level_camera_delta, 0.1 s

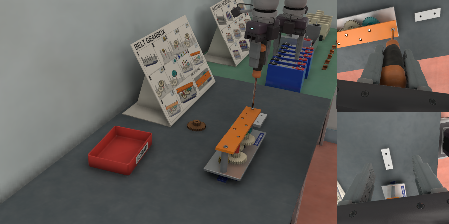R 402 461 1291, -1 100 1, 89 1 -45, 62. L 270 427 1118, 0 100 0, 75 0 66, 32. Base. Camera 1541, 1 47 88, 100 -2 0

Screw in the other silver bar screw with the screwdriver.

R500500500500500500500 L501498500500455500490 B500500500
